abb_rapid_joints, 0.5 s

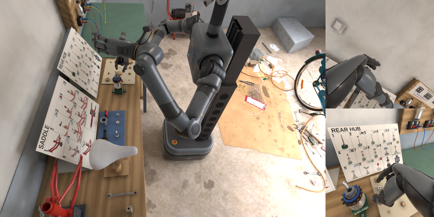R joints 38 55 -55 128 20 -79 127, 565 -82 934, 29 50 -82, 78 -61 -10, 21, tips 17 21 124, 26 72 125, 6 44 75, -13 40 67. L joints 32 58 15 115 -105 57 -96, 548 169 1321, 39 -91 -16, -92 -38 -8, 96, tips 17 13 122, 29 -106 123, 6 -107 125, -18 -107 121. Torso joints 620. Base. Camera 404 876 1754, -9 -60 -79, -100 6 7
T_ROB_R: MoveAbsJ [38.2,54.7,-54.9,127.8,19.7,-79.4,126.6], vmax, fine, tool0;
T_ROB_R: g_MoveTo 20.6;
T_ROB_R: Set_thumb [16.9,20.6,123.8];
T_ROB_R: Set_index [25.8,71.9,125.2];
T_ROB_R: Set_middle [5.6,43.6,74.8];
T_ROB_R: Set_ring [-13.1,40.2,66.7];
T_ROB_L: MoveAbsJ [31.7,58.4,14.7,114.7,-104.8,56.7,-95.8], vmax, fine, tool0;
T_ROB_L: g_MoveTo 96.0;
T_ROB_L: Set_thumb [16.8,12.6,122.0];
T_ROB_L: Set_index [29.1,-106.0,123.5];
T_ROB_L: Set_middle [5.6,-106.9,124.6];
T_ROB_L: Set_ring [-18.0,-107.0,121.0];
Set_torso [619.8];
Set_base [0.0,0.0,0.0];

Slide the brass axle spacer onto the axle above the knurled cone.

T_ROB_R: MoveAbsJ [22.0,73.4,-45.8,129.8,21.3,-61.8,128.4], vmax, fine, tool0;
T_ROB_R: g_MoveTo 19.9;
T_ROB_R: Set_thumb [16.7,21.2,123.7];
T_ROB_R: Set_index [25.4,71.6,125.4];
T_ROB_R: Set_middle [5.6,43.6,74.9];
T_ROB_R: Set_ring [-13.2,39.7,65.9];
T_ROB_L: MoveAbsJ [31.5,58.4,14.7,114.8,-104.9,56.6,-95.8], vmax, fine, tool0;
Set_torso [620.7];
